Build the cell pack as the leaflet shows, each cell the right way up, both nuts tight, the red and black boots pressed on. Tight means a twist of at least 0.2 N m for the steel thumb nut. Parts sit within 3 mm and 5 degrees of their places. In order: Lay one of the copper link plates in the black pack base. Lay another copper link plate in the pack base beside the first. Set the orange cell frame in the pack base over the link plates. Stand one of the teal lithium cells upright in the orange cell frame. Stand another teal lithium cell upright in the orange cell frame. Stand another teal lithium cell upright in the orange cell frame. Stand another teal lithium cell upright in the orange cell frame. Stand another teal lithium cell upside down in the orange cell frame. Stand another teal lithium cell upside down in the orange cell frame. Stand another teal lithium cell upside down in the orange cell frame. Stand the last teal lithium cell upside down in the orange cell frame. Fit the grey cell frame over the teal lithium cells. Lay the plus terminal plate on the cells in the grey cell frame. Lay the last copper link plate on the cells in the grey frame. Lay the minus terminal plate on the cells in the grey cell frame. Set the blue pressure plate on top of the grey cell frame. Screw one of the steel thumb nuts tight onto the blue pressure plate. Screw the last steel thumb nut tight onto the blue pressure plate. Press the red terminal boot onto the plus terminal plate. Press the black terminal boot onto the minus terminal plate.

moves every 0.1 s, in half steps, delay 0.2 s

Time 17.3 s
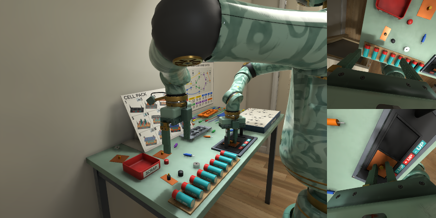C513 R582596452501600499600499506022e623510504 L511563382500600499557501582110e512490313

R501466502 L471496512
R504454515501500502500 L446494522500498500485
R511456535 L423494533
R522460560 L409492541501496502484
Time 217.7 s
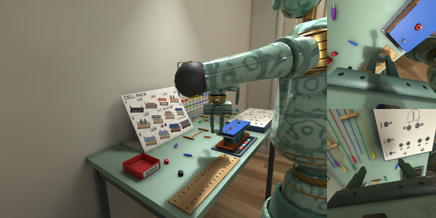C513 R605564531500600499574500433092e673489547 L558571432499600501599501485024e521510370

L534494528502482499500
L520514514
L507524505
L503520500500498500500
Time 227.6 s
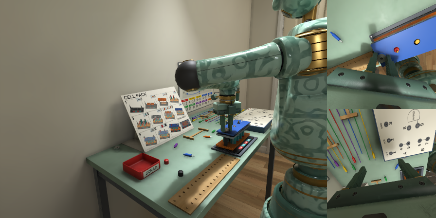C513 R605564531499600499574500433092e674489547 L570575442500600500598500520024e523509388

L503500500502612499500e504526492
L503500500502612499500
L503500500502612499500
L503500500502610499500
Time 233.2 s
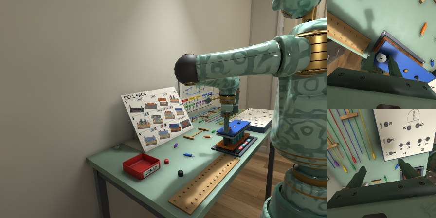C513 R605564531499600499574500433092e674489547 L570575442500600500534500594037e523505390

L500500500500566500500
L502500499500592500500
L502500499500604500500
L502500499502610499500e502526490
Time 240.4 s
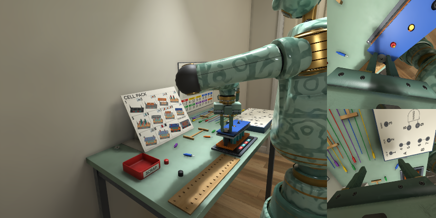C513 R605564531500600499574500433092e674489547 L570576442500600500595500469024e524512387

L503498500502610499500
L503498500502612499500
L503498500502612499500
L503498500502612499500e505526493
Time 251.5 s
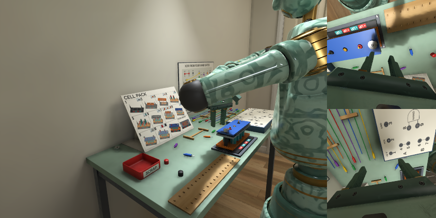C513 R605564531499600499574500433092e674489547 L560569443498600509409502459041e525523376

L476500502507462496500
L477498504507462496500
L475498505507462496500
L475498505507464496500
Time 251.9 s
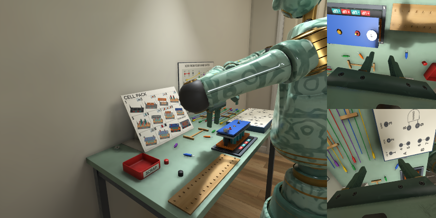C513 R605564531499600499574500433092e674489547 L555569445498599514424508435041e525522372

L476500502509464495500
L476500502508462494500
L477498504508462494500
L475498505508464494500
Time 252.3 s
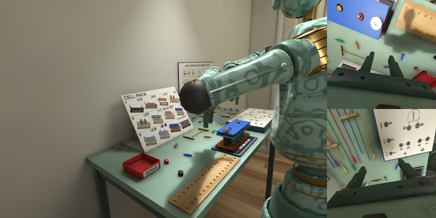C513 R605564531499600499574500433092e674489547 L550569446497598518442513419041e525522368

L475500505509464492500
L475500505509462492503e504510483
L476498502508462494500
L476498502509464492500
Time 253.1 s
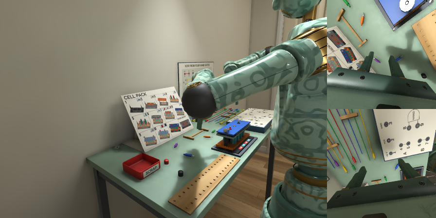C513 R605564531499600499574500433092e674489547 L539569448495596529499529404044e525524362

L477500504509464489500
L475498505509464489500
L475498505509464489500
L476498502509466489503
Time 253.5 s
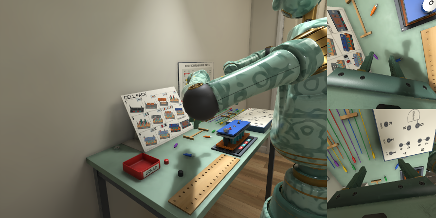C513 R605564531499600499574500433092e674489547 L533569449494594533526534410044e526524359

L476498502510464487500
L477498504510464487500
L477498504510466487500
L475498505510466487500
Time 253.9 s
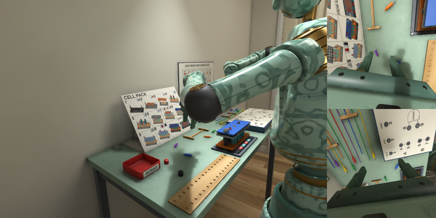C513 R605564531499600499574500433092e674489547 L528568449493592538552536423047e527524357

L474498503510466487500
L476498502510466487500
L476498502511466485500
L477498504511466485500
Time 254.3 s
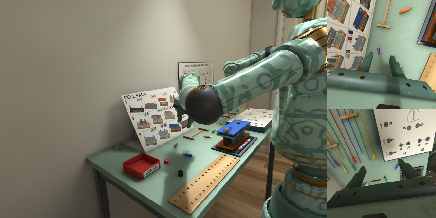C513 R605564531499600499574500433092e674489547 L523568451492590542573534441047e527525355

L475498505510466484500
L475498505510466484500
L477498504510468484500
L476500502511468483503
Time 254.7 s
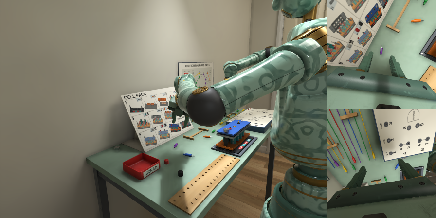C513 R605564531499600499574500433092e674489547 L517568451490588547589528465047e528526354

L476500502511466483500
L474498503511466483500
L475496505511468483500
L477498504510470484500
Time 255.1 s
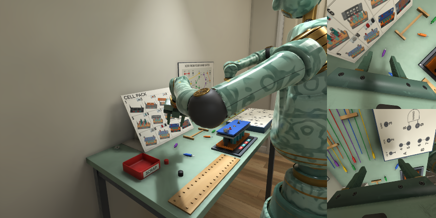C513 R605564531499600499574500433092e674489547 L512568452490585551598518490050e528527353

L479498502510470484500
L480498501508474485500
L486498502507482489500
L493498501503490495500
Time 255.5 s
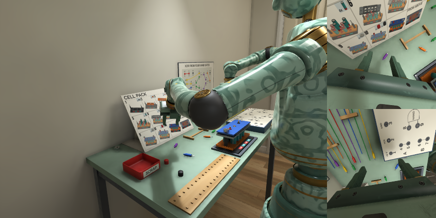C513 R605564531499600499574500433092e674489547 L507568453488583555599505514050e529528353

hold
L500498500500498500500
hold
L500500500
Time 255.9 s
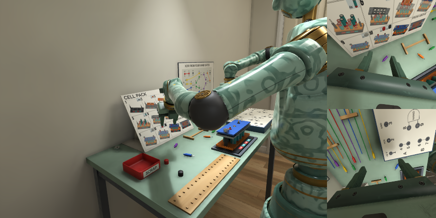C513 R605564531499600499574500433092e674489547 L505568453487582556597499523050e529528353

B501502500
B504507500
B510514500
B515522500
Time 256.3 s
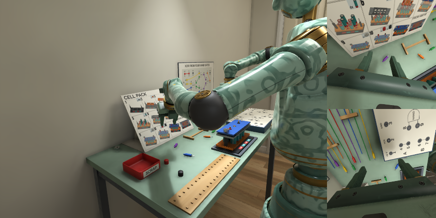C513 R605564531499600499574500433092e673489547 L505568453487582556597500523050e529528353

B519529500
B522534500
B524536500
B524537500
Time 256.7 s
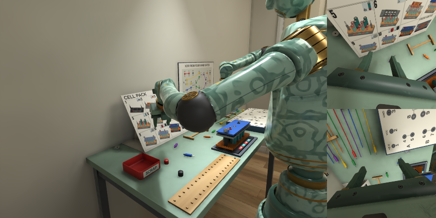C513 R595564528499600499574500433092e664489543 L495568450487582556597500523050e519528349

B523535500
B521532500
B518527500
B513520500
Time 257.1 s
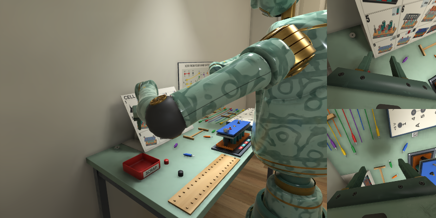C513 R578564521500600499574500433092e647489537 L478568443487582556597499523050e502528342

B508511500
hold
hold
hold
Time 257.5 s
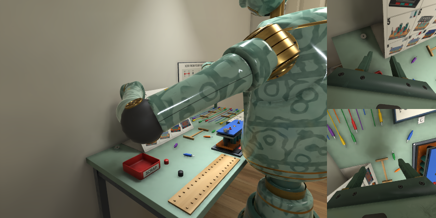C513 R568564517500600499574500433092e637489533 L467568439487582556597499523050e492528338

hold
hold
hold
hold
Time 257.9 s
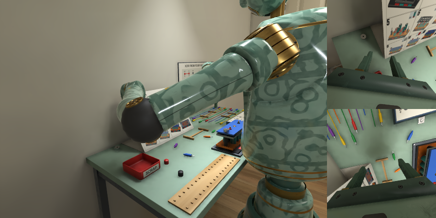C513 R568564517499600499574500433092e637489533 L468568439487582556597499523050e492528338

L488516505500502500500
L471534509
L454548520501502502500
L441552529
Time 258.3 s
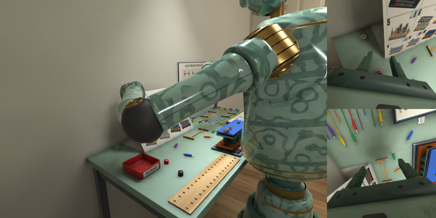C513 R568564517499600499574500433092e637489533 L468568439487582556597500523050e492528339

L428542542
L420528554
L425512560
L434504558
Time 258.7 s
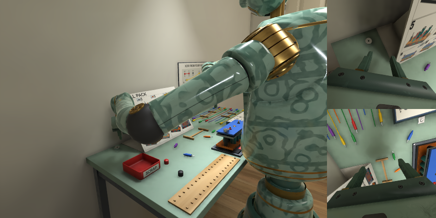C513 R568564517499600499574500433092e637489533 L455579446488582556598500521050e492533350

L451508544
L466518528
L482526515
L494530505
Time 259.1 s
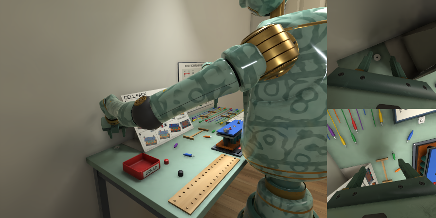C513 R568564517500600499574500433092e637489533 L441582457488582556598499521050e492531370

L500520500
hold
hold
hold
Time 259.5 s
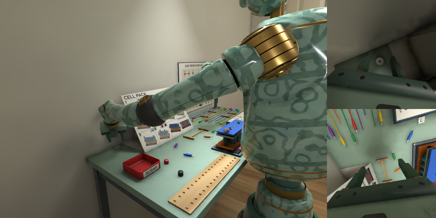C513 R568564517500600499574500433092e637489533 L439588459488582556598500521050e494532376

hold
L500514494500498500497
L504528489500498500495
L505534490
L502530493498500501497
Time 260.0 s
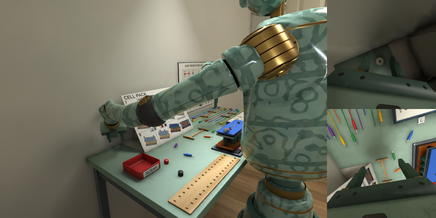C513 R568564517499600499574500433092e637489533 L439589459487582556598500522047e494532376

L502528496
L500522497500500500500
L500512500
hold
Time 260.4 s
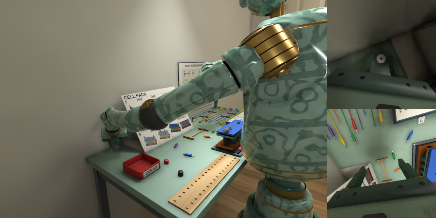C513 R568564517499600499574500433092e637489533 L440596457487582555597500522042e496535376

hold
L502498499500500500460
L502498499500500500460
L502500499500500500460
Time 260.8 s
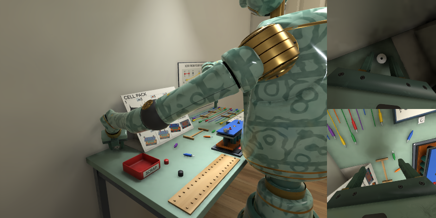C513 R568564517499600499574500433092e637489533 L440598458487582556597500522042e497535377

L500498500500500500490
L500498500500500500490
L500498500500500500490
hold
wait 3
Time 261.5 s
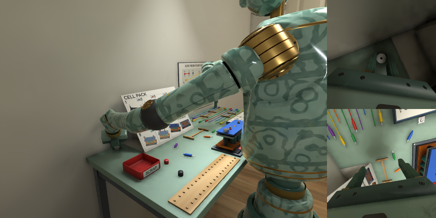C513 R568564517499600499574500433092e637489533 L440598458487582556597500522026e497535377

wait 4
R513498518 L502476499
R526498541502500499500 L503452497
R538496560 L512438490
R543496566 L526438478
R538496557 L545456460e486496412
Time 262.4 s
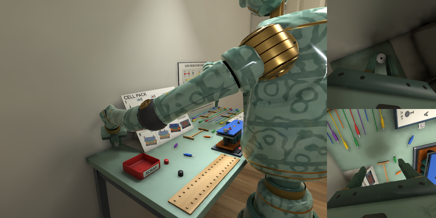C513 R572564523500600500574500433092e640489533 L440591457487582556597500523026e495534374

R526498541 L564476446
R514498520 L582490442500504497500
R504498505 L594490450500506497500
L603486473500508500500
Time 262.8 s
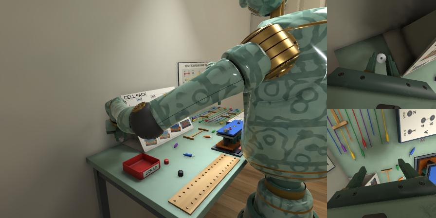C513 R579563534500600499574500433092e649491531 L450583448486582556597501523026e492534357

L608480495500510500500
L607476512499512498500
L605472519499512498500
L606472523500514497500
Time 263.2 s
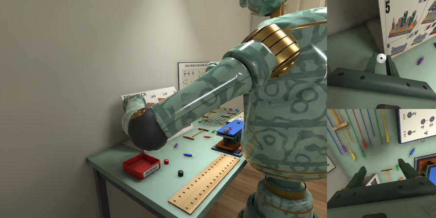C513 R579563534500600500574500433092e649491531 L472580444489582556599501517026e494534343

L609472523500514497500
L606472523500512500500
L606470523500512500500
L603470523500514500500
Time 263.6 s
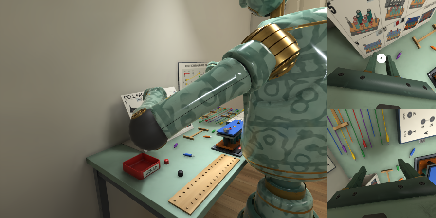C513 R579563534500600500574500433092e649491531 L494574448495582557600500508026e494535344

L603470523500514500500
L603472523499512498500
L605472522499512498500
L605472522500514500500
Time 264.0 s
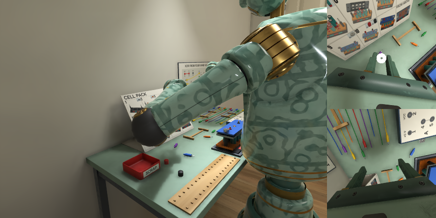C513 R579563534500600500574500433092e649491531 L516568453500582557600501499026e494536353

L603470523500514500500
L603470523500512500500
L602472521500512500500
L602472521500512500500
